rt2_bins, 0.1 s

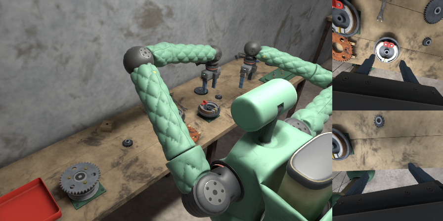R 529 -522 997, 0 0 -100, 27 -96 0, 110. L 595 -290 1004, 0 0 -100, 8 -100 0, 68. Camera -269 660 1777, 64 -48 -59, -60 -80 0

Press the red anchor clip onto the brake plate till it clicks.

0 128 128 128 128 128 128 0 127 128 131 128 128 128 4
